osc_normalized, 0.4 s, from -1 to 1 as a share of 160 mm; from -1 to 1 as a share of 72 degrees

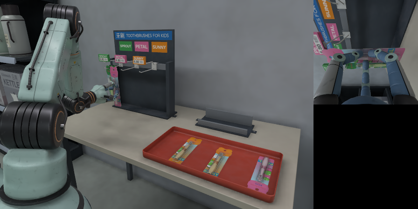R 505 257 186, 100 0 0, 0 50 -87, 20, tips 0 -16 146, 14 7 145, -19 11 147. Base. Camera -281 -535 493, 78 53 -34, 55 -83 -3

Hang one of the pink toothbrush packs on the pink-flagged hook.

[0.056, -0.065, 0.008, 0.012, -0.003, 0.012, 0.93, 0.000, 0.000, 0.000, 0.000, 0.000, 0.000, 0.000, 0.000, 0.000, 0.000, 0.000, 0.000]
